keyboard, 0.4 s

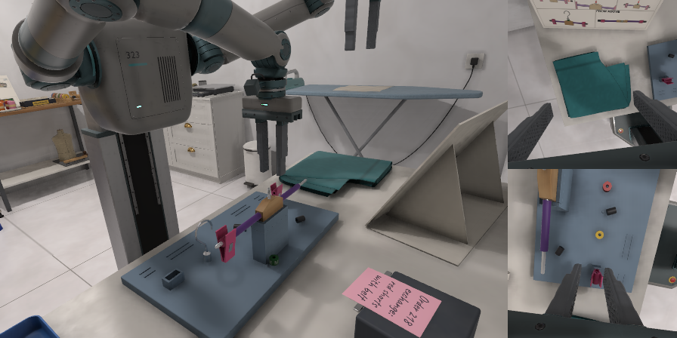R 30 259 672, -1 100 -1, -80 -1 60, 35. L 289 1 889, 0 100 0, -65 0 -76, 128. Camera 396, -2 36 93, 100 5 0

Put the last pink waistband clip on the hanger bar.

R> d7 f31 w20
